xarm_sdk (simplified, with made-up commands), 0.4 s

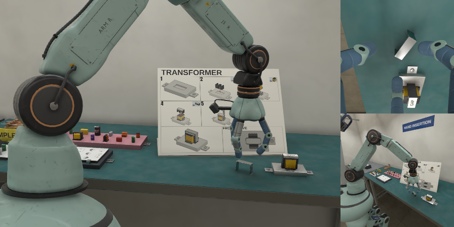R 264 -430 76, 1 -1 -100, 86 -50 1, 62, tips 0 -39 147, 34 20 147, -34 20 146. Base. Camera -743 -314 412, 97 9 -23, 10 -100 1
arm.set_servo_cartesian([264.4, -429.7, 75.8, 179.6, 0.2, 59.7])
arm.set_gripper_position(374)
arm.move_thumb(0.0, -39.3, 146.7)
arm.move_index(34.2, 19.7, 146.6)
arm.move_middle(-33.7, 19.5, 146.2)
base.move(0.0, 0.0, 0.0)

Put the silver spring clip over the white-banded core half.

arm.set_servo_cartesian([263.2, -422.9, 65.6, 179.9, 0.0, 57.8])
arm.set_gripper_position(371)
arm.move_thumb(0.0, -39.1, 146.6)
arm.move_index(34.1, 19.6, 146.7)
arm.move_middle(-34.0, 19.6, 146.3)
